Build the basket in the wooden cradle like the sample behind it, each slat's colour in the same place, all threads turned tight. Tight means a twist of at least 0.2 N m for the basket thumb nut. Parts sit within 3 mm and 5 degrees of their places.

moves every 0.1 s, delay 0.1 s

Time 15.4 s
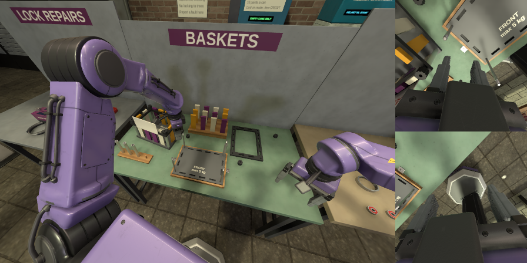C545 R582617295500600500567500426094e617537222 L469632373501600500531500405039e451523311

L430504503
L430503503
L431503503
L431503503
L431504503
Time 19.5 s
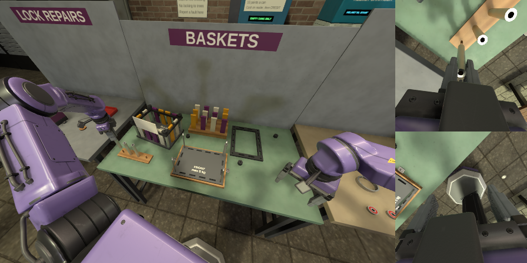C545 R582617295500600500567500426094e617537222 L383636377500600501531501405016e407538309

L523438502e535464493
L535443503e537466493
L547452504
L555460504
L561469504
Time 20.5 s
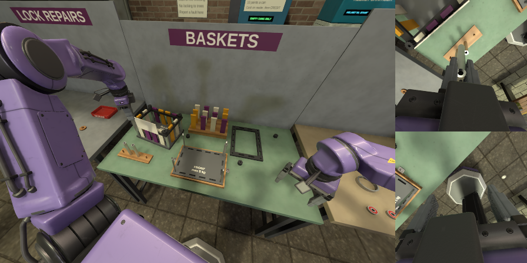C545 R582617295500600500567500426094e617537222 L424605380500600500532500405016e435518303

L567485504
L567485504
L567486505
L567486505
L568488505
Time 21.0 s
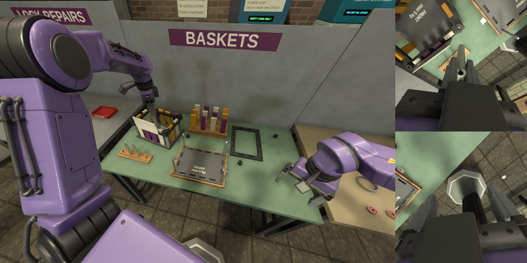C545 R582617295500600500567500426094e617537222 L452599382500600500532500405016e448516303

L568493505
L564502505e534509507
L558512504
L543522503
L527526501
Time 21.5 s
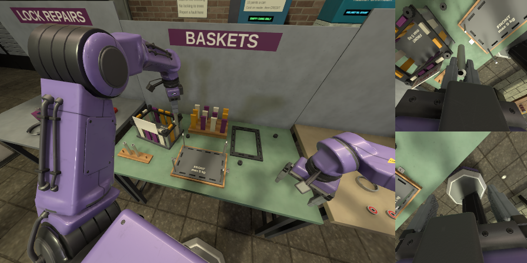C545 R582617295500600500567500426094e616537222 L477600384500600500532500405016e461520306

L512521501
hold
hold
hold
hold
L499510499
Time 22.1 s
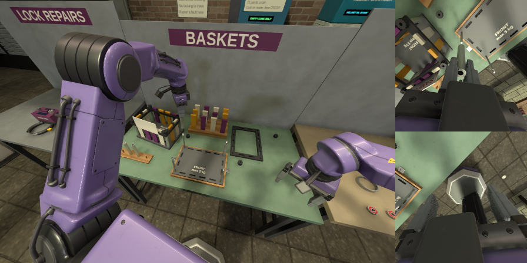C545 R582617295500600500567500426094e617537222 L480606384500600500532500405016e463522307

L498521499
L498528499
L499527499
L500525499
L500525499
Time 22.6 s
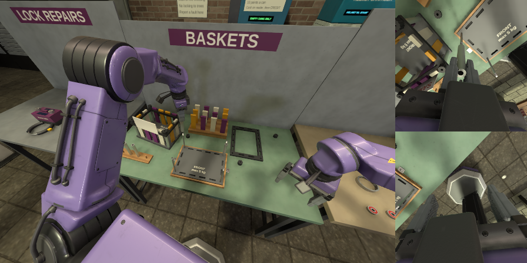C545 R582617295500600500567500426094e617537222 L480613384500600500532500405016e464523309

L500532500
L500542500
L500552500
L500559500
L500559500
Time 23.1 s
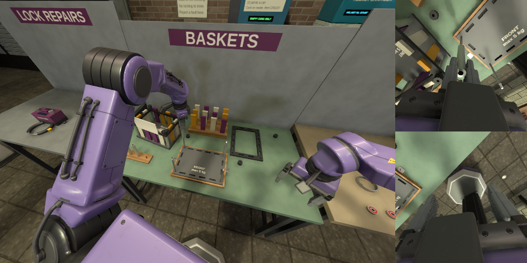C545 R582617295500600500567500426094e617537222 L480630384500600500531500405016e465531316

L500555500e509528519
L499543500
L499531499
L500517499
L500508499
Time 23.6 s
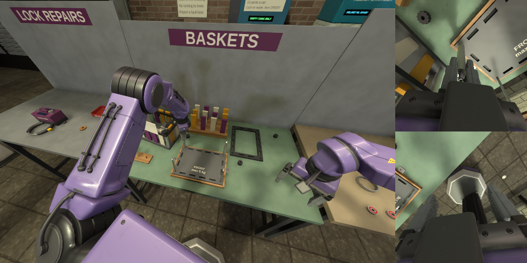C545 R582617295500600500567500426094e617537222 L480650384500600500532500405016e468540322

hold
hold
hold
L500501500500500500515
hold
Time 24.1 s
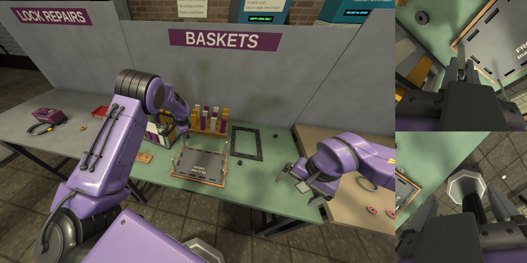C545 R582617295500600500567500426094e617537222 L480651384500600500532500405027e468540322

hold
hold
L500498500
L500491500
L500482500
L500472500
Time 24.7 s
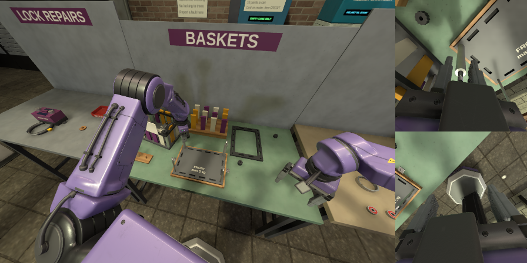C545 R582617295500600500567500426094e617537222 L480649384500600500532500405031e468539321

L500465500
L500466500
L500472499
L500483499
L500491500
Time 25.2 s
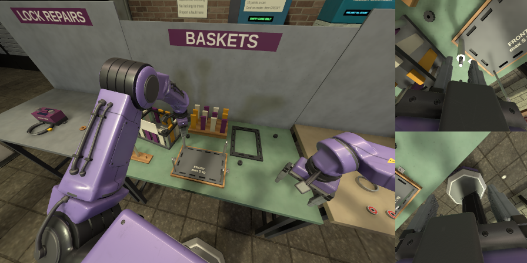C545 R582617295500600500567500426094e617537223 L480637384500600501532501405031e466532317

hold
hold
L500500500
hold
L497495497500500500508
L491485491
